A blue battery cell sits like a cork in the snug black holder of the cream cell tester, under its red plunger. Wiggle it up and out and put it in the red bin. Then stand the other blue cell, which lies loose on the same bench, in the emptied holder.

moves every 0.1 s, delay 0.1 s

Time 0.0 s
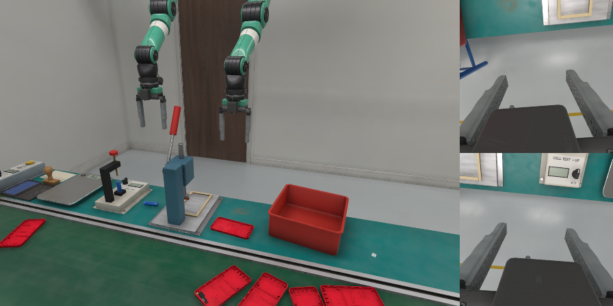C521 R429570491500600500405500530080e437465533 L504577475500600500404500530080e522472514

hold
R499498494498500500500 L497498495498500501500
R497495485495500501500 L494495487496500502500
R494489469490500502500e501506506 L487488473491500504500
R490481454484501504500e502511510 L481480457486500506500
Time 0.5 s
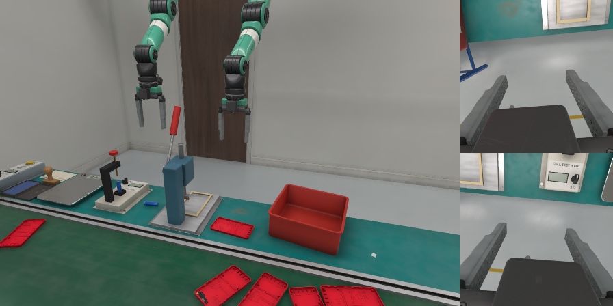C521 R428569487499600496405500530080e437465533 L503576473499600497404499530080e522473515

R485482457483503505500 L476472446482500508500
R480489472485508507485 L473465440481500509500
R474505502490514509500 L472460439480500509500
R469519529495519511471 L472457440480500509500
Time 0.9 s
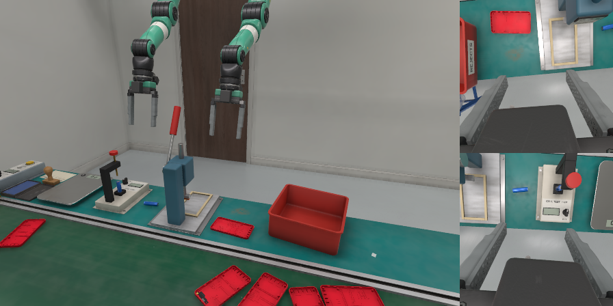C521 R422563474492597478406500535078e437469537 L495566453489596476405497530080e522473515

R466528550498523513500 L474456444481500509500
R464529561498525514480 L476455448482500508500
R465525566497526515500 L481460457485500507500
R466520569495526515500 L485469469489500505500
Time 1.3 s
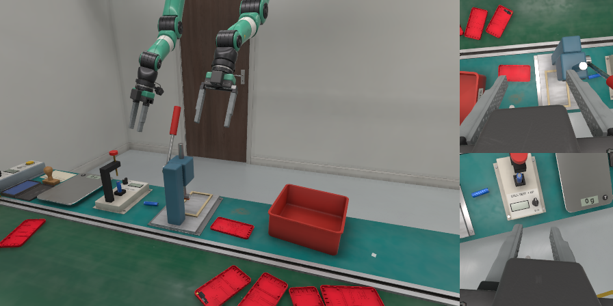C521 R410573492471594480421488560036e439480551 L485550433480587455405494531080e521470511

R469513570493525516500 L492482482494500503500
R471507573491524516500 L496492492497500501500
R473499574488523517500 L499498498
R475492575486522517500
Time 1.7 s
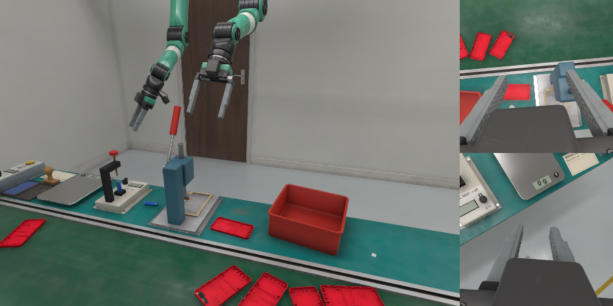C521 R399577517448584484447483583036e443488571 L482543426477582448405493532080e520467509

R480485572484520517500
R484479568483518516500
R489478556484514514500
R493480541487510511500
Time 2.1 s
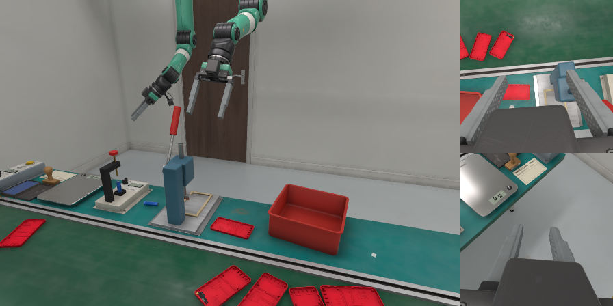C521 R392571543430569484471493595036e448490595 L482543426477582448405493532080e520467509

R496487524492505507500
R498493511
hold
hold
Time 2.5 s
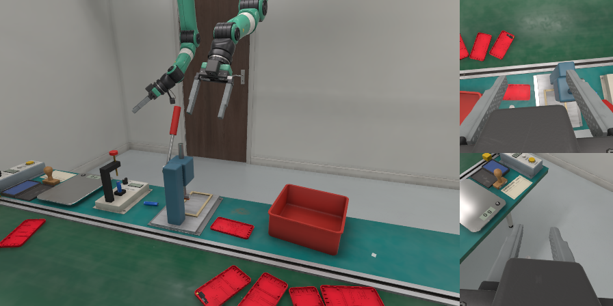C521 R390567551424562482477500597036e452489605 L482543426477582448405493532080e520467509

hold
B501500501
B504499509
B511498522
B519498537
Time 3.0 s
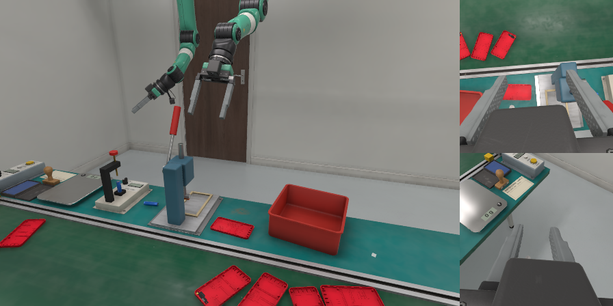C521 R390567548424562481476500597036e451489604 L484543425478582448405493530080e520468509

B527497551
B532497561
B535496569
B537496573
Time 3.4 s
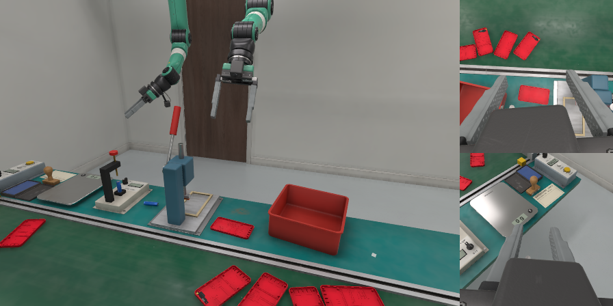C521 R391567522427562470461500592036e443489589 L503543415486582445401493515080e525468504

B538496574
B537497571
B534497566
B529497557
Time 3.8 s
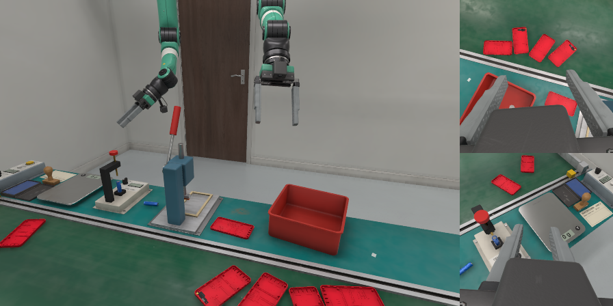C521 R399567486436562455442500582036e436489562 L531543405498582443400493494080e533468497

B523497545
B516498531
B508499516
hold
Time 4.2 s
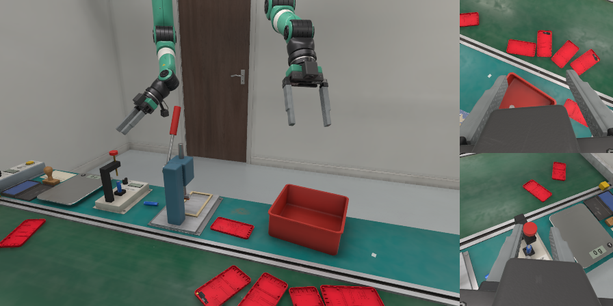C521 R407567466441562447433500574036e434489545 L548543402505582443402493482080e540468494

hold
hold
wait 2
R500502500 L500502500
R500506500e500506500 L500506500e500506500
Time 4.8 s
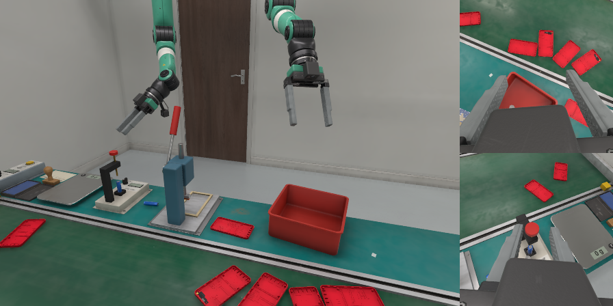C521 R407567467442562447433500574036e434489544 L548543403505582443402493481080e540468494

R500513500e500514500 L500513500e500514500
R500520500e500521500 L500521500e500522500
R500527500e500525498 L500527500e500522498
R500530500e501526496 L500530499e501520495
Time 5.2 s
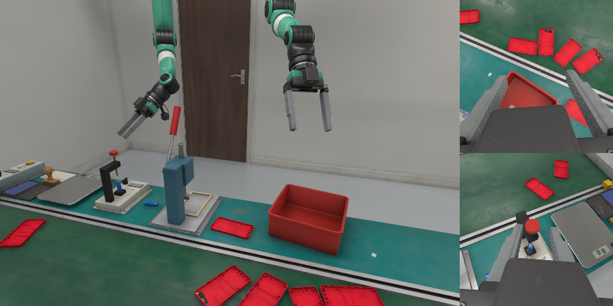C521 R407571467442562447433500574036e434493544 L548547403505582443402493481080e540471493

R500530500e501526496 L500530500e501520495
R500527500e500525498 L500527499e500521497
R500525500e500525499 L500525500e500524499
R500523500e500524501 L500523500e500526501
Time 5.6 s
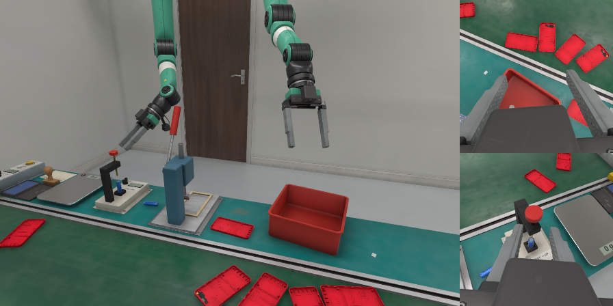C521 R407582467442562447433500574036e434502542 L548558403505582443402493481080e540479492

R500524500e500524501 L500523500e500526501
R500524501e500524501 L500524500e500526501
R500526500e500525500 L500526500e500524499
R500525500e500525500 L500525500e500525500
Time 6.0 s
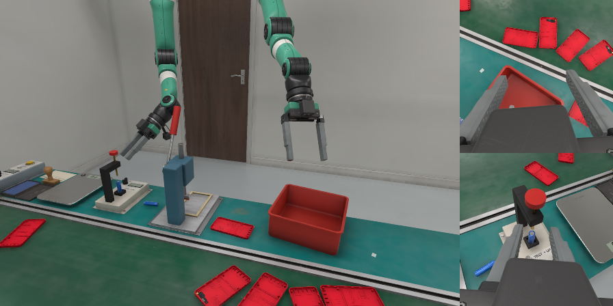C521 R407591467442562447433500574036e434511543 L548567403505582443402493481080e540488492

R500524500e500525500 L500524500e500525500
R500524500e500524500 L500524500e500525500
R500524500e500524500 L500524500e500524500
R500523500e500524501 L500522500e500526502
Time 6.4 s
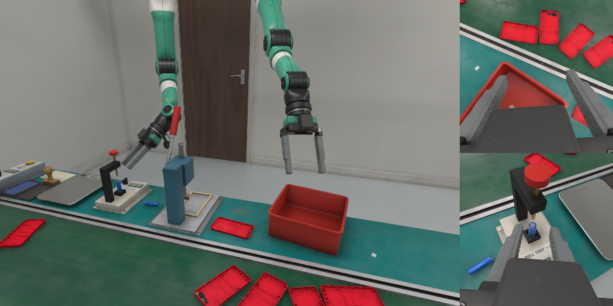C521 R407600467442562447433500574036e434520543 L548576403505582443402493481080e540497492

R500518500e499523505 L500518500e500530505
R500512501e499517505 L500512500e500524505
R500505500
hold
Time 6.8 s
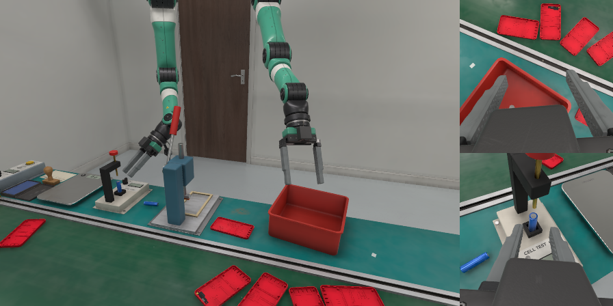C521 R407607467442562447433500574036e434528544 L548583403505582443402493481080e540507493

hold
hold
hold
R498503498
R496505495500500500497
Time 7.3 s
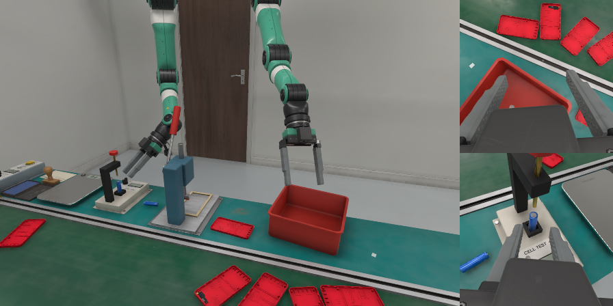C521 R407607467442562447433500574036e434529544 L548583403505582443402493481080e540508493

R492510490
R489514486
R487517484
R487517485500499500497
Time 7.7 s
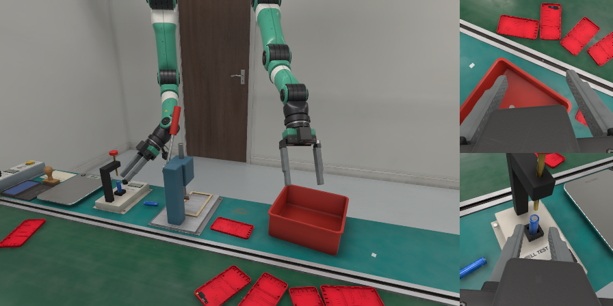C521 R405610464442562447433500574033e436530540 L548583403505582443402493481080e540508493

R489514488
R493510492
R497505496
hold
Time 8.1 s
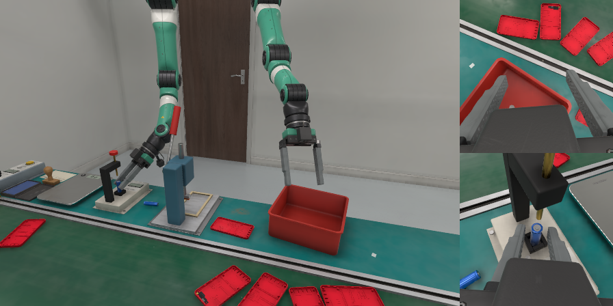C521 R400615459442561447432500573030e438531531 L548583403505582443402493481080e540508493

hold
R500500500500500500470
hold
hold
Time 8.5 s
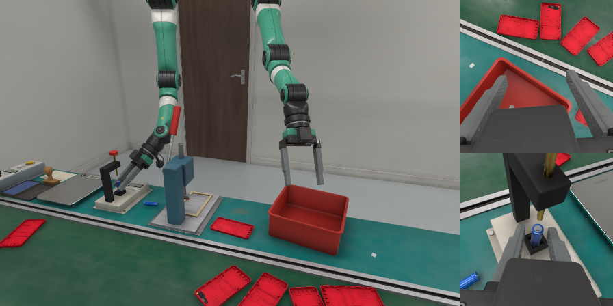C521 R400616458442562447432500573027e438531530 L548583403505582443402493481080e540508493

hold
hold
hold
R499499499497495498500
R499498500496492497500
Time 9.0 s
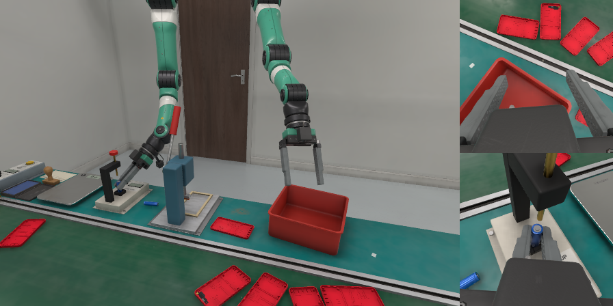C521 R400616458442562447432500573013e438531530 L548583403505582443402493481080e540508493

R499497501498497499500
R500496500502505502500
R501496499505511504500
R501497500506512504500
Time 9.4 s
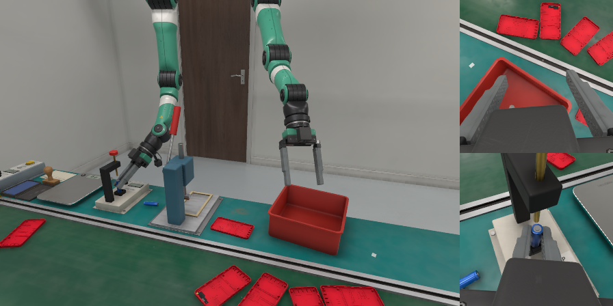C521 R400615458445561443430502571013e438530533 L548583403505582443402493481080e540508493

R501498500503505501500
R500497500498495498500
R499497501495489496500
R499496501494488496500
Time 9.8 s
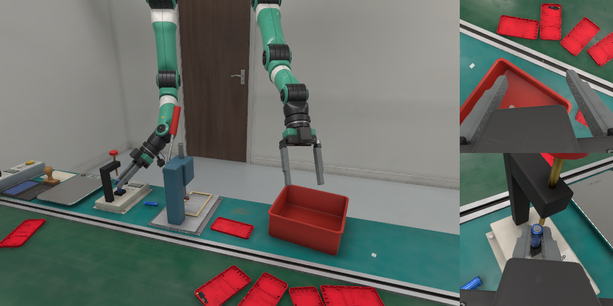C521 R400614458440562450435498576013e438531530 L548583403505582443402493481080e540508493

R500494500498496499500
R501494500502504502500
R501496500503506502500
hold
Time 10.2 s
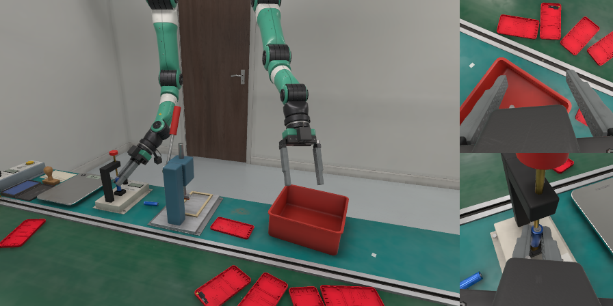C521 R400612458445561444430502571013e439530535 L548583403505582443402493481080e540507493

hold
R500500500
hold
R501500500
R504499503
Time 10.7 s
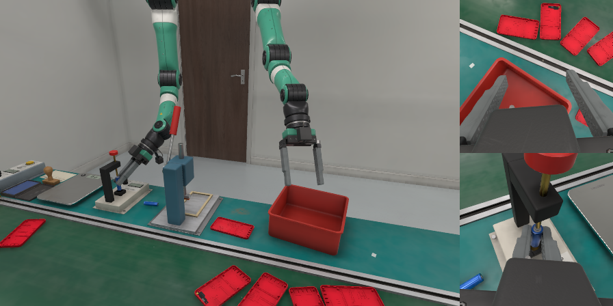C521 R400612458443562446432500573013e438530535 L548583403505582443402493481080e540508493

R509498507
R517496515
R524494523500499499500
R530491529498497495500
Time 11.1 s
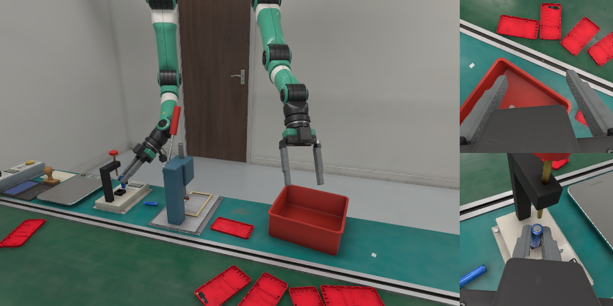C521 R404610462442562446432500573013e437530537 L548583403505582443402493481080e540508493

R534488531497494490500
R540486521495493484500
R547486505493494480500
R557489484492496476500
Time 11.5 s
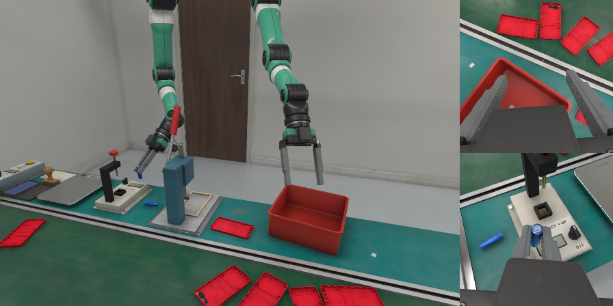C521 R417606471455566440428513569013e429527550 L548583403505582443402493481080e540507493

R565492470493498474500
R572492465495499472500
R575489467496499472500
R576486472497498472500
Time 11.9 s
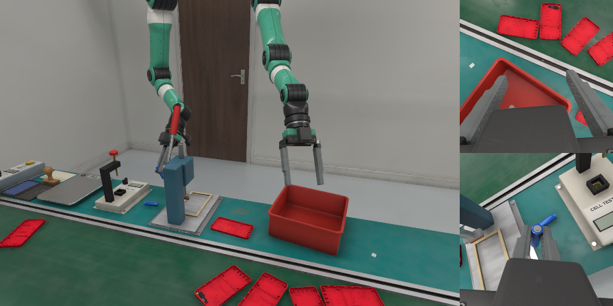C521 R440603462478572434436540565013e424527547 L548583403505582443402493481080e540508493

R577484477498497473500
R576483482500497474500
R571482487501497476500
R556484492501497481500
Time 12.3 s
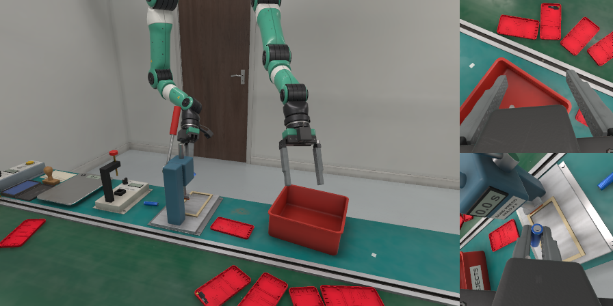C521 R467597454503574433450560563013e427529539 L548583403505582443402493481080e540508493

R540487496501498487500
R522492498501498492500
hold
hold
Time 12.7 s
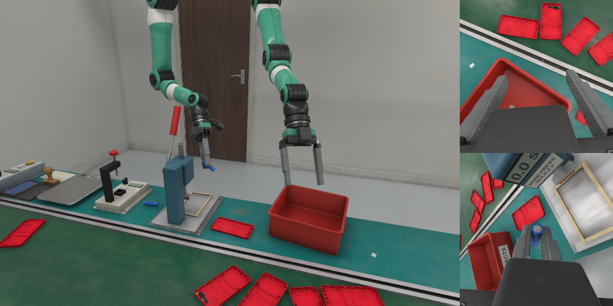C521 R481593453516573434458566563013e430530535 L548583403505582443402493481080e540508493

hold
hold
hold
B505502507
B513506520
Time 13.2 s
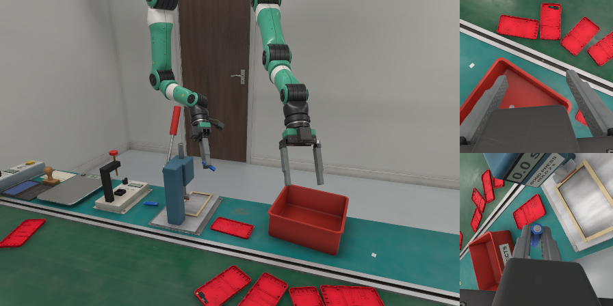C521 R481593453517573434459566563013e430530535 L548583403505582443402493481080e540508493

R502500498 B522511535
B531515548
B538519559
B543522568
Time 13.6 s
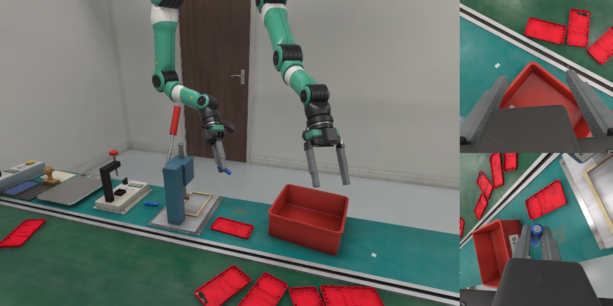C521 R498593444524573436452566558013e436530523 L570583402511582444405493470080e550508491

B546524573
B547524575
B546524574
B544523570
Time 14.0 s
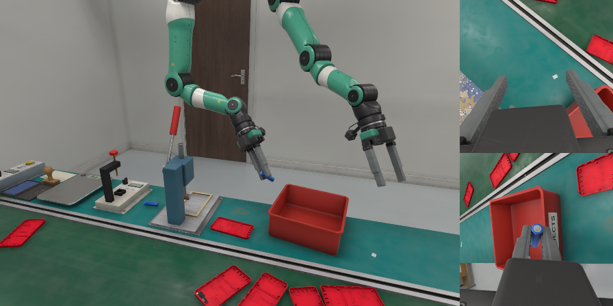C521 R532593431537573443441566546013e455530496 L612583406523582448413493451080e572508489

B539520563
B533517554
B526513542
B518508528
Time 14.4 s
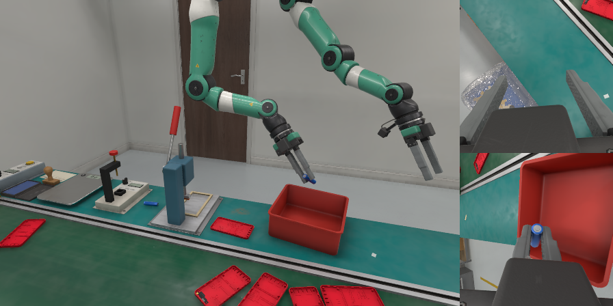C521 R562593428547573451433566535013e476530477 L645583417532582453423493436080e592508492

B508503513
hold
hold
hold
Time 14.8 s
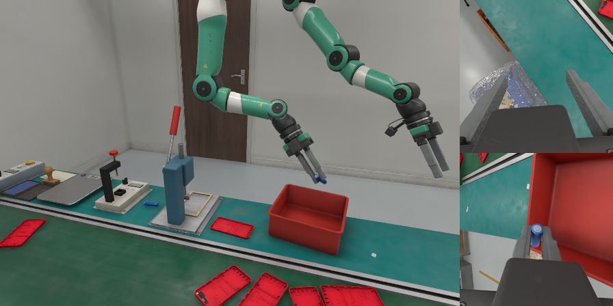C521 R568593428549573452432566532013e482530472 L651583420534582454426493433080e597508493

hold
hold
R496507495502504501500
R492516489505508502500
R487529481509514504500
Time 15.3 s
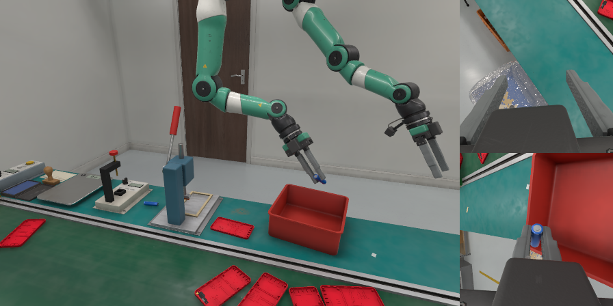C521 R567594427548574452432566533013e482530472 L651583420534582454426493433080e597508493

R485538477511518507500
R486541478510518511500
R490539482508514514500
R494533487506510515500
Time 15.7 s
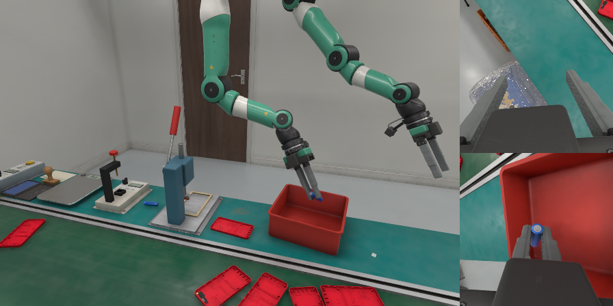C521 R563606420533582454436556553013e491531470 L651583420534582454426493433080e597508493

R497529490505507514500
R498525494504505511500
R498522496502503507500
R499517498
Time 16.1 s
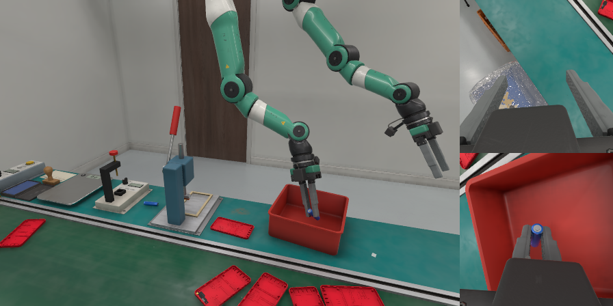C521 R561618416513589457434541563013e507529463 L651583420534582454426493433080e597508493

R499512500501501501517
hold
hold
hold
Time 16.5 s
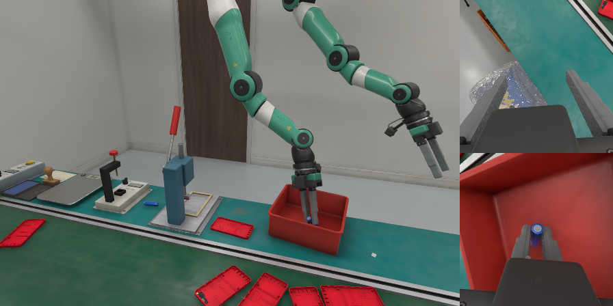C521 R561623415510590457434538565021e513527461 L651583420534582454426493433080e597508493

hold
hold
hold
hold
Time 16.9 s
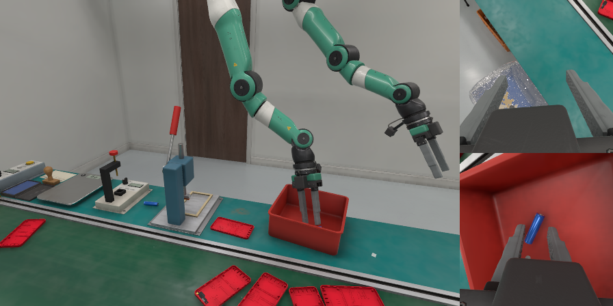C521 R561623415510590458434538565030e513527461 L651583420534582454426493433080e597508493

hold
hold
hold
R500497501
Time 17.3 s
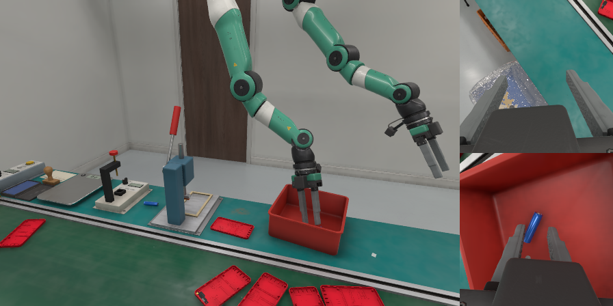C521 R561623415510590458434538565030e513527461 L651583420534582454426493433080e597508493

R500493502
R500486504499499499500
R500480505498498497500
R500475507498497493500
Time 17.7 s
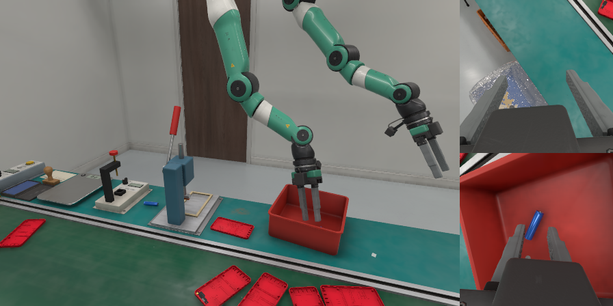C521 R561619416511590457434539564030e510528462 L651583420534582454426493433080e597507493

R501472507497495489500
R505465505495495485500
R510457501494495482500
R519446493492497478500
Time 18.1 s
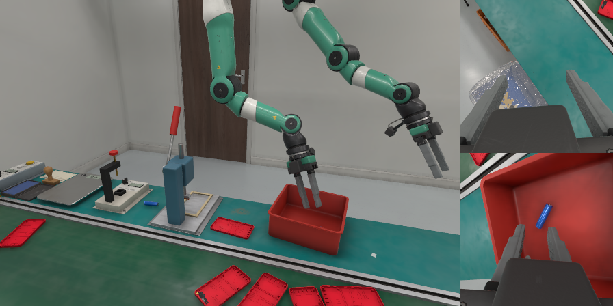C521 R562608419526585455437550559030e497530467 L651583420534582454426493433080e598507493

R525438486491498476500
R528430481490500475500
R527425479490501475503
R522421478490502475500
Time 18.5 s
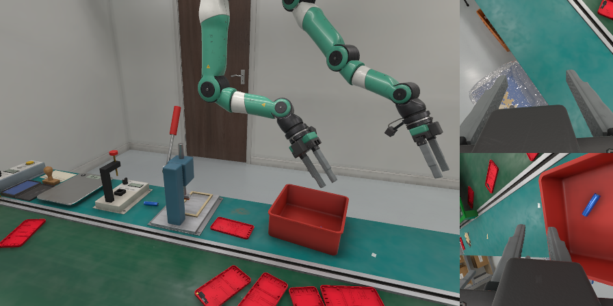C521 R570586414549569447454572552030e487530472 L651583420534582454426493433080e598507493

R517419480489502476500
R511418482489502477500
R506417485488502477500
R501416488488502477500
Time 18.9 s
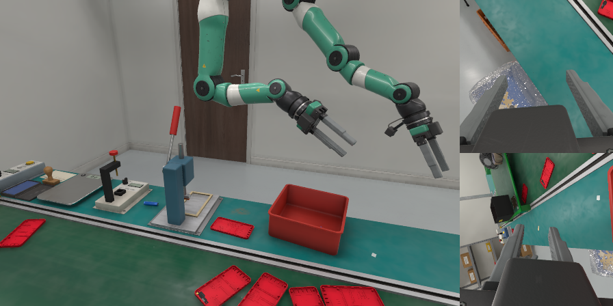C521 R576557407565546439478588543033e483530474 L651583420534582454426493433080e597507493

R496416491488502478500
R492418493488502480500
R489424495489501481500
R490440498490501485500
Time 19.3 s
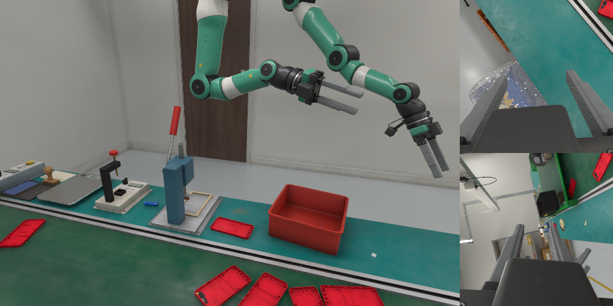C521 R575527404572519433503595530033e480529477 L651583420534582454426493433080e597507493

R491457499493501489500
R495476500
R498489499498500497500
hold
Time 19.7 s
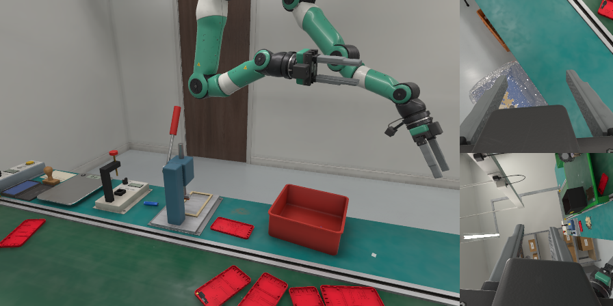C521 R572513404573505432515596523033e478529478 L651583420534582454426493433080e597507493

R500500499
hold
B499499499
B496496496
